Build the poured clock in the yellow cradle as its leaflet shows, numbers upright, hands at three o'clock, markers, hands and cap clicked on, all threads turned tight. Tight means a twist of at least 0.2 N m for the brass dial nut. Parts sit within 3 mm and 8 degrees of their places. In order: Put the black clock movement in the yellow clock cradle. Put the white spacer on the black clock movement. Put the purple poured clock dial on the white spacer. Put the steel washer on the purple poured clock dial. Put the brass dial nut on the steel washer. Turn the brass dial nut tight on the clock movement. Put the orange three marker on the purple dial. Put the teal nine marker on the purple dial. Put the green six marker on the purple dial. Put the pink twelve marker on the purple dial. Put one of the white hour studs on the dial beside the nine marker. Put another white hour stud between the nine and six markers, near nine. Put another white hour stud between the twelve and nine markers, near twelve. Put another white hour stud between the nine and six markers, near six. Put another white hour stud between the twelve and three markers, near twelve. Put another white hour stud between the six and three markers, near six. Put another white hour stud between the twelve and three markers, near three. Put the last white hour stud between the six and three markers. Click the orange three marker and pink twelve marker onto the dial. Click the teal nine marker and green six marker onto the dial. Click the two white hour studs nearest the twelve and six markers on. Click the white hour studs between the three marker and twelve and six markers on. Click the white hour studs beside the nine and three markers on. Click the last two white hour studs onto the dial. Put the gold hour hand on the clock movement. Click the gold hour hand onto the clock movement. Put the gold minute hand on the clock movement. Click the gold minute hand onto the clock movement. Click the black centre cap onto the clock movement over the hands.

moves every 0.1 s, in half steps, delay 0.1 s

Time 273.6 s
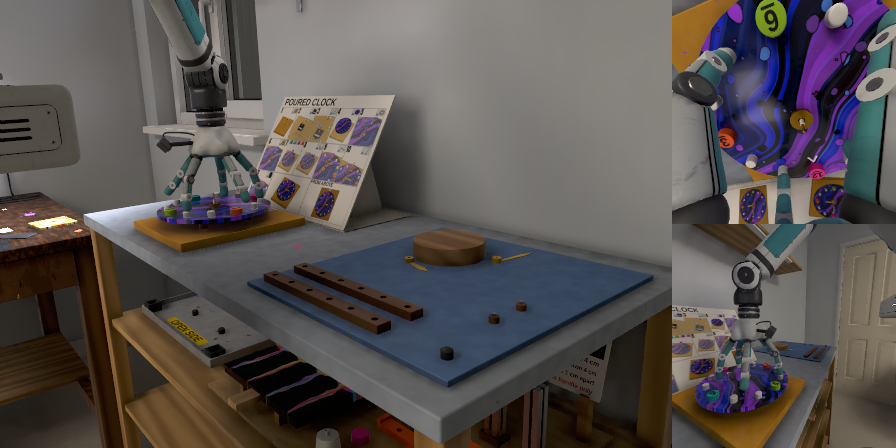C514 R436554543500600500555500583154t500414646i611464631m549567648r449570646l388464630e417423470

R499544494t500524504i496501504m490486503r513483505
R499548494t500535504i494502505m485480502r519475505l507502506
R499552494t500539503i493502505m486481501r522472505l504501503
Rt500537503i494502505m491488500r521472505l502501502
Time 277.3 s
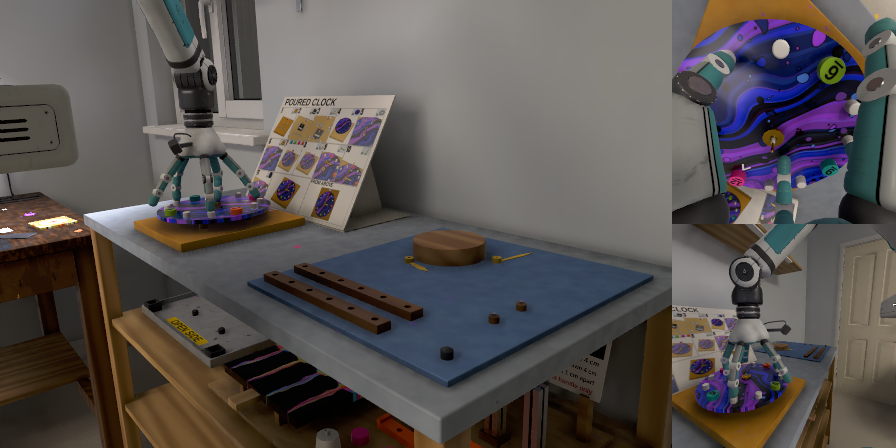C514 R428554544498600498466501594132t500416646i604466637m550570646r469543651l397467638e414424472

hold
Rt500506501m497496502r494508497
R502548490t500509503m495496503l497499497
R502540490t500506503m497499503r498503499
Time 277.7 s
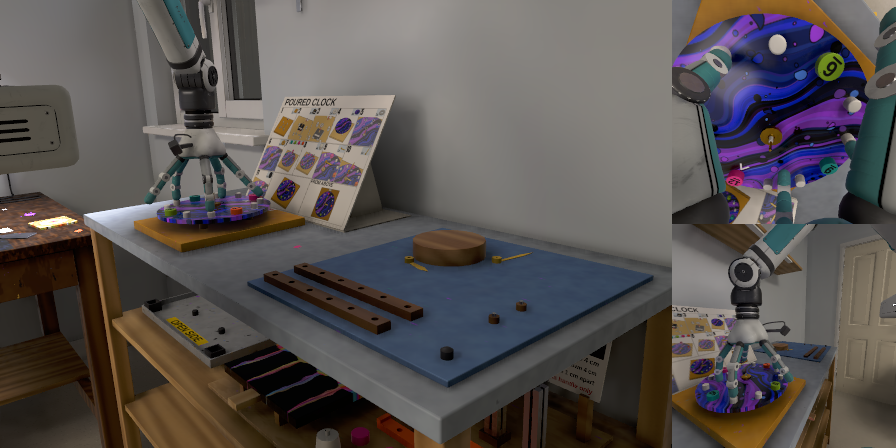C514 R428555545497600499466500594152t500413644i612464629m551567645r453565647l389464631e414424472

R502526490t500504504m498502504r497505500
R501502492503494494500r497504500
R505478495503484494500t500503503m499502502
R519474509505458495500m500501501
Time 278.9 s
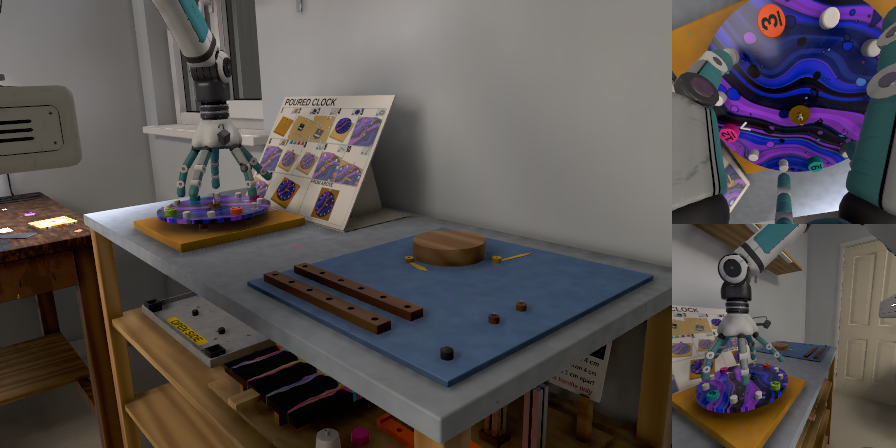C514 R436551550500600499417500556157t500413646i613463629m551570647r449570647l389464631e417426472

hold
R498504498
R499512496502500500500t500502500m499499500r501499500
R499518496t500504501i499500501m499498501r502498501l499500499
R501522496t500509502i497501503m496494502r504494502l501500500
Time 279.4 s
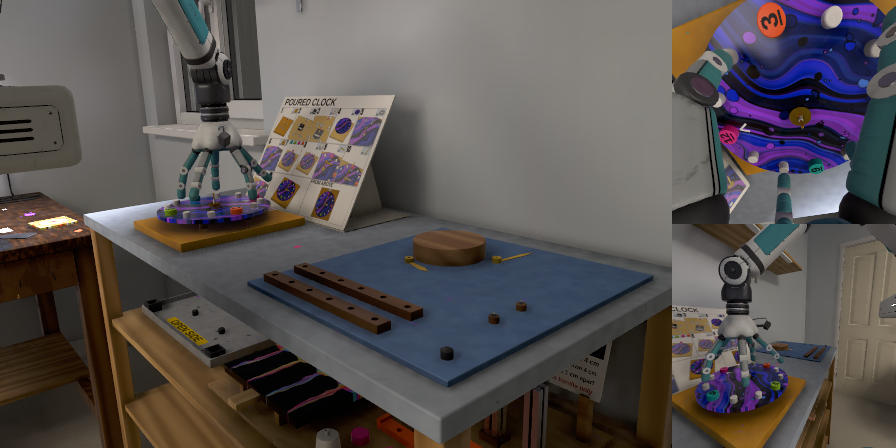C514 R436552550500600500417500556157t500413646i613463629m551570647r449570647l389464631e417426472

R500522498t500501500i500500501m500499500r500499500l498499498
R499530496i501500499m501501499r500499500l497499497
R499538496t500503501i501500499m501501499r500498500
R501542496t500513504i498500501m496494502r505491503l500500499
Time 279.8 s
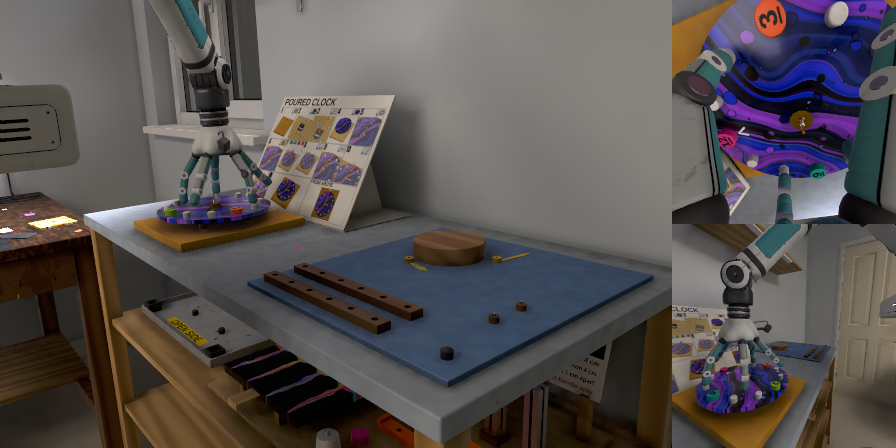C514 R436554551501600502417500556155t500413645i612464630m549567648r450570646l390464632e417428473

R501546494t500525505i498501502m489485504r512483505l502501502
R501550494t500538504i496501503m482476503r518473505l504501504
Ri495502504r518473505l505502504
R501550494t500536503i495502504l506502504
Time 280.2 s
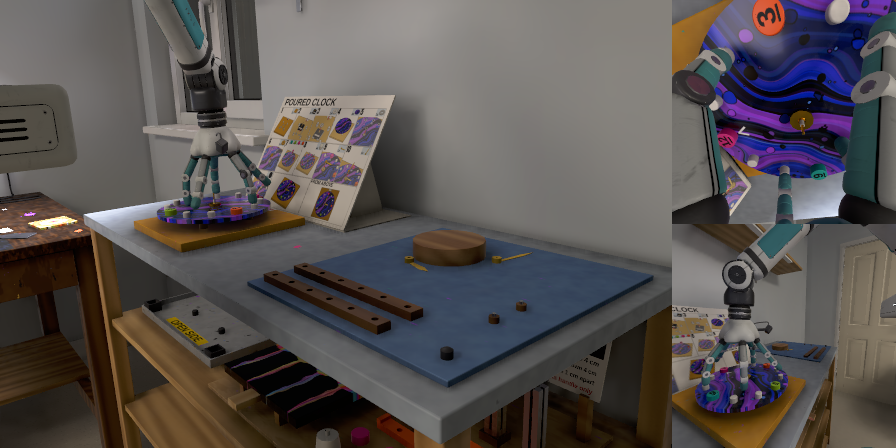C514 R436555551504600503418501557144t500413646i607465635m540555651r451571646l393465634e417428473

Rt500503501i506498495m514519496r500495501l493498494
Rt500502501i508497494r499494501
Rr499493501
Rt500504502i504499496r499494502l497499497
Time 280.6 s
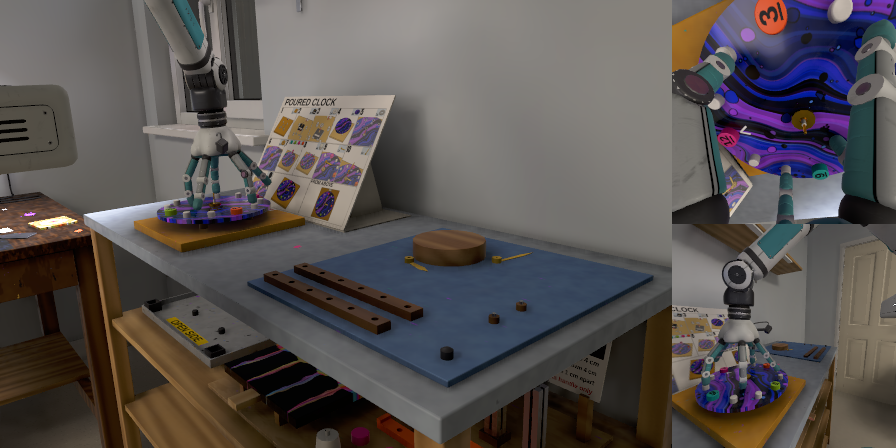C514 R436555551504600504418501557145t500415646i606466636m543559649r453570645l391465632e416428473

R502538490t500506502i505498495r499494502
R502526490t500507502
R502502490t500508502r500494503l497499497
R501476492t500508502
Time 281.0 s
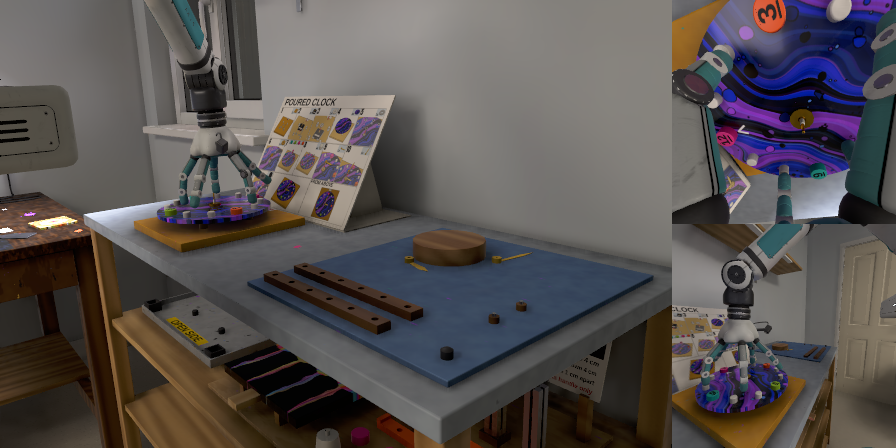C514 R436555551503600503417501556151t500414645i610464631m548566647r451568645l389464631e416428473

R501462494t500507502r502493503
R501462494t500499500r501500500l498499498
R499478494t500497499r501503499
hold
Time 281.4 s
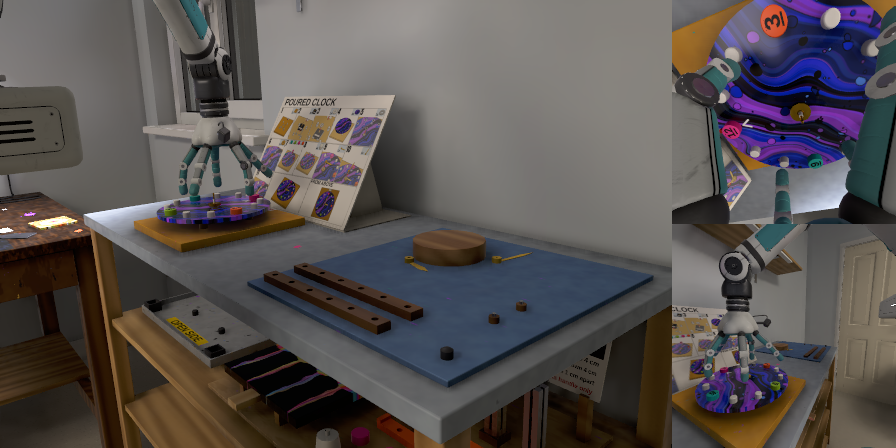C514 R436549550500600501417500556143t500422648i612463629m548566647r451562648l388464630e417424471

Rt500498500
Rt500499500
R500498498r500501500
Rt500499500m501501500r499502500
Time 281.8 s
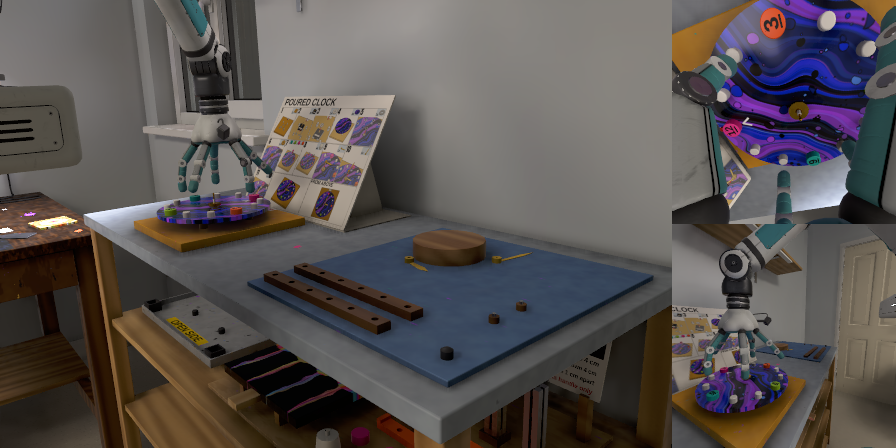C514 R436548550500600500417500556147t500418647i612463629m548566647r452566647l387463629e417424471

Rt500496500m502503500r498503500
Rt500494500m504505500r496505500
Rt500494500m504506500r496505500
Rt500496500
hold
Rt500499500
hold
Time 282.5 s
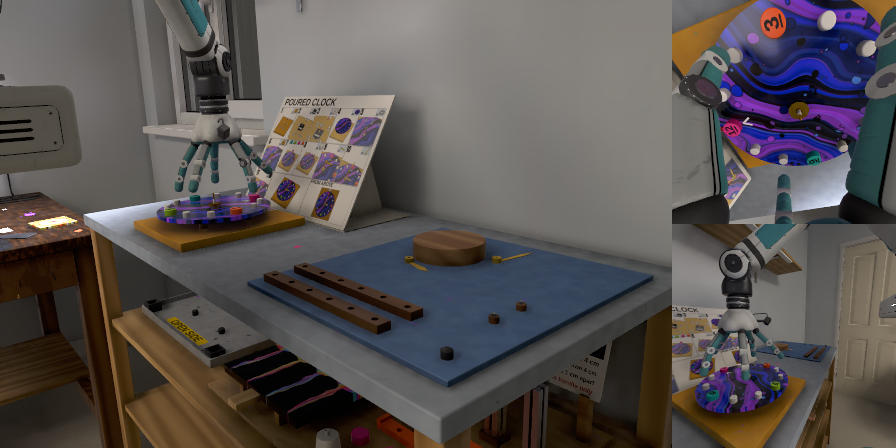C514 R436548550500600500417500556158t500410647i612463629m553573647r447573647l387463629e417424471

Rt500502500m499498500r501499500
R503498492t500506500m497496500r503496500
R507498485t500509500m495493500r505494500
R517500472t500510500m494492500r506492500
R525500459t500510500m494492500r506492500
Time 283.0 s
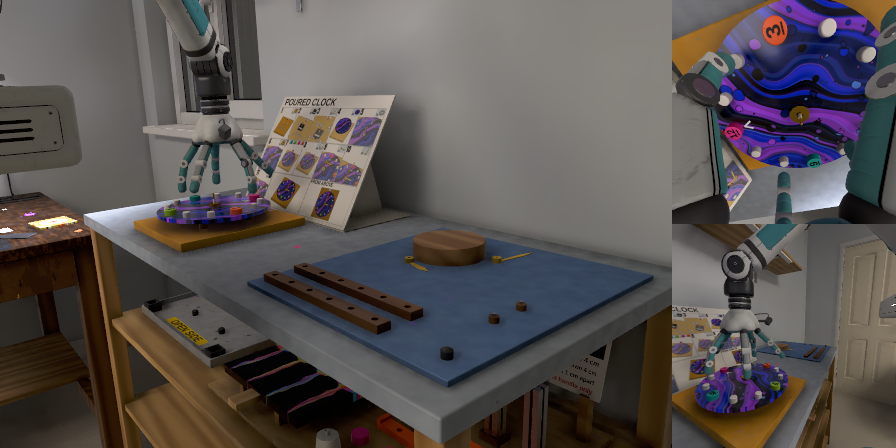C514 R438548548500600500417500556150t500418647i612463629m549567647r451567647l387463629e417423470

R533500449t500507500m494492500r506491500
R538502439t500505500m494492500r506491500
R542502438t500505500m494491500r506491500
R544502438t500506500m494491500r506491500
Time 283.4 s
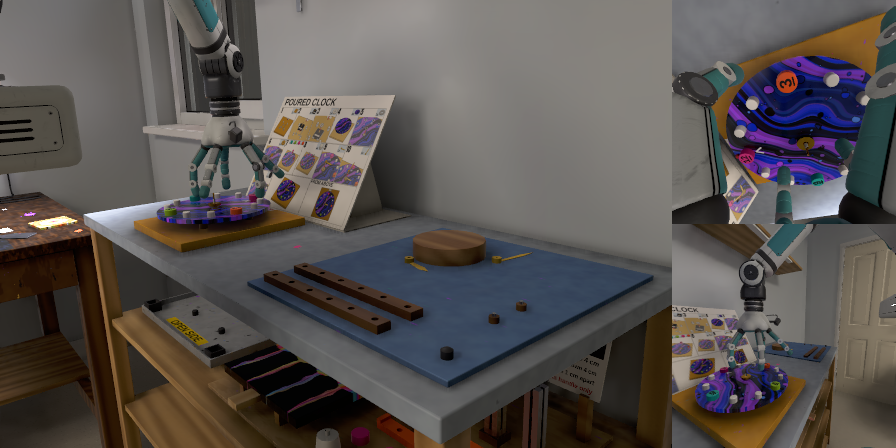C514 R445549537500600501417499556126t500427647i612463629m541557647r459557647l387463629e421418466

R546502441t500507500m494491500r507491500
R546502443t500508500m493491500r507491500
R548502441t500508500m493491500r507491500
R550502443t500508500m493491500r507491500
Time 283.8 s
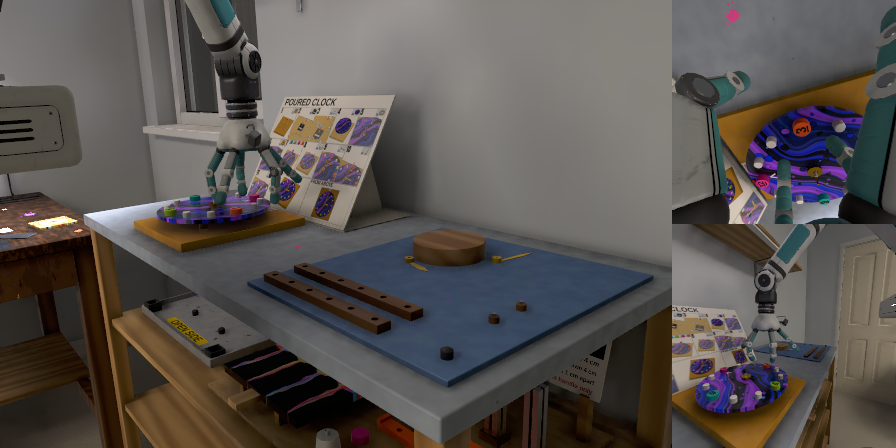C514 R456550524500600501417499556103t500436647i612463629m534546647r467546647l387463629e426414460

R550502443t500508500m493491500r507491500
R549502445t500508500m493491496r507490496
R551500445t500509500m493490492r507490491
R553502446t500510500m493491489r507491488
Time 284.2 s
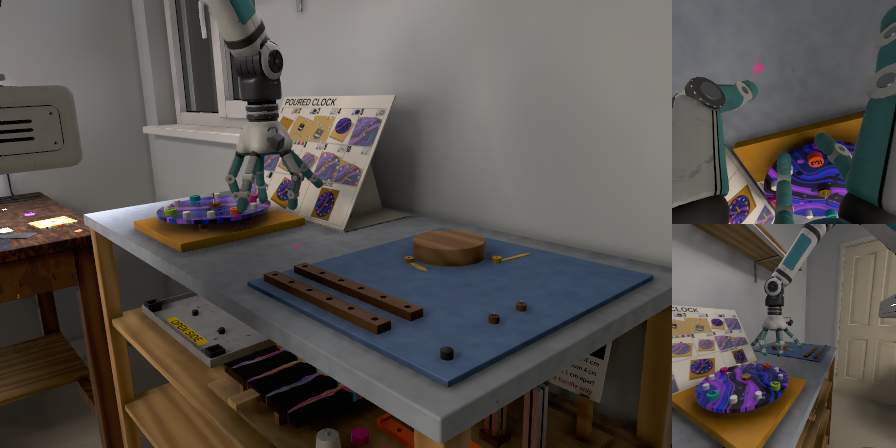C514 R467551512500600501417499556077t500446647i612463629m525535645r475535645l387463629e432411455

R555502448t500510497m494491489r506492489
R555502450t500511493m494492493r506492494
R555502450t500511490m494492497r506491498
R557502450t500511489m494492499r506491499
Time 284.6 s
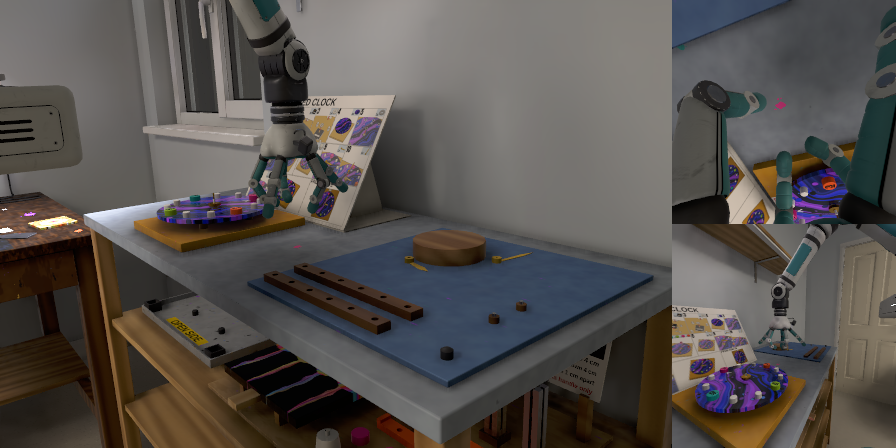C514 R480552501500600501417499556050t500460642i612463629m517524633r483524633l387463629e439410450

R558502453t500510492m497495499r503495499
R558502455t500510496m497495500r503496500
R558502455t500508499m498497500
R560502455t500506500
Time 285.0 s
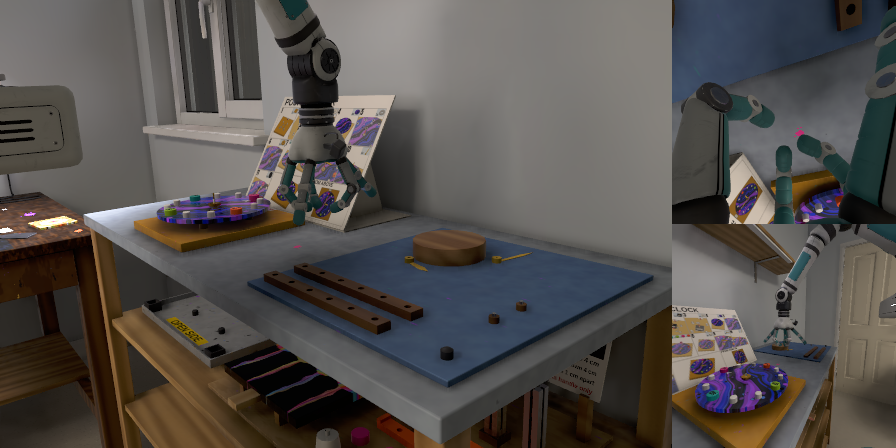C514 R493552491500600501417499556030t500473633i612463629m513517633r488517633l387463629e445411445

R562502457t500505500
R561500459t500502499m499499499r501499499
R561502459t500504497i498501502m497497497r503497497l502501502
R563502460t500502500i501500500m500500499r500500499l501500500
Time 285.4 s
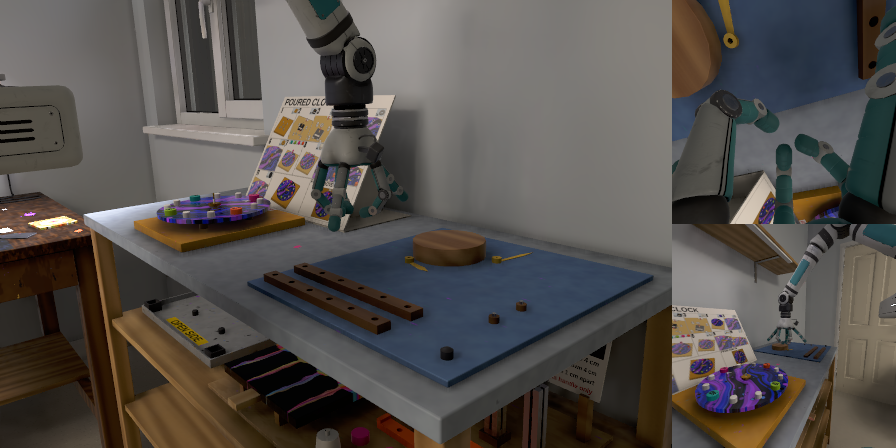C514 R507553482500600501417499556024t500478632i612463629m511516632r489515633l387463629e452414440

R563502462m501501501
R561502461l499500499
R556500467r499501501
R547500473
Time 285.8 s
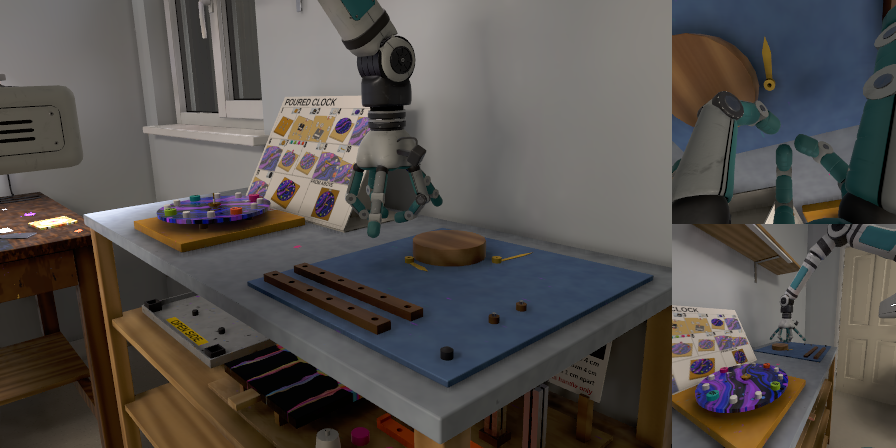C514 R521554474499600501417499556023t500480633i613463629m511516632r489515632l388463629e459418436

R531500483
R518500489
R509498493
hold
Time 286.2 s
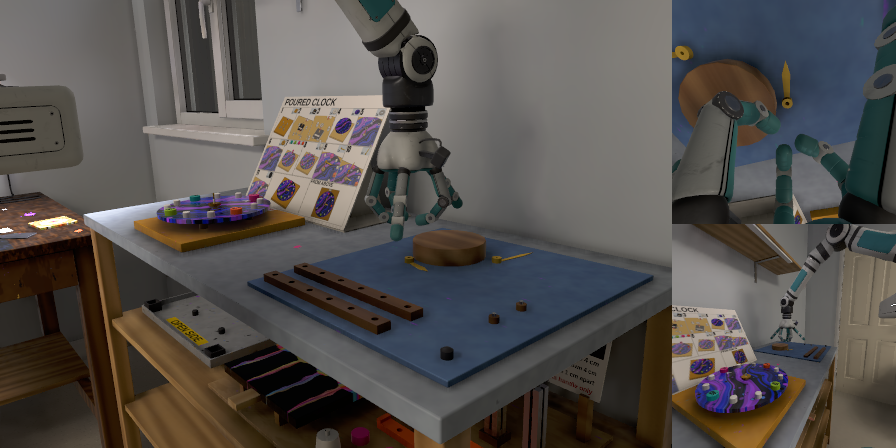C514 R527554471500600501417499556023t500480633i613463629m512516633r489516632l387464629e463421434

hold
hold
hold
R491492492498500500500
R480488485
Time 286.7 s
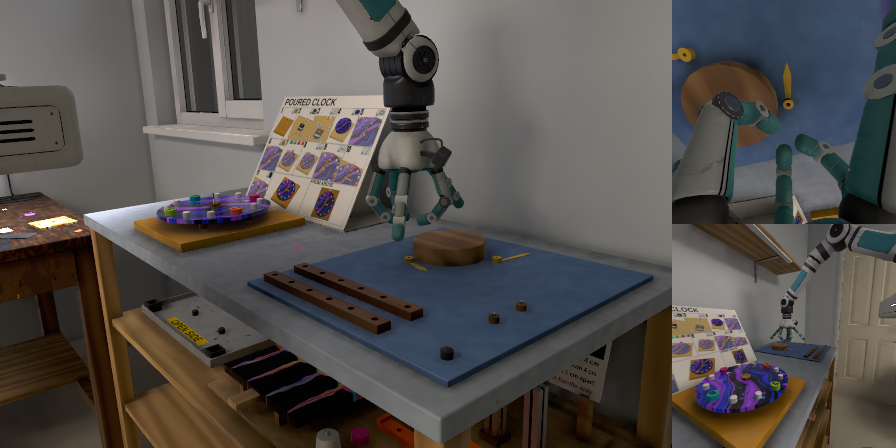C514 R527554470500600500417500556023t500480633i613463629m512516633r489516632l387464629e463421434

R462490470497500504500
R445498453495500507500
R429506438492500511500
R420514430490500513500
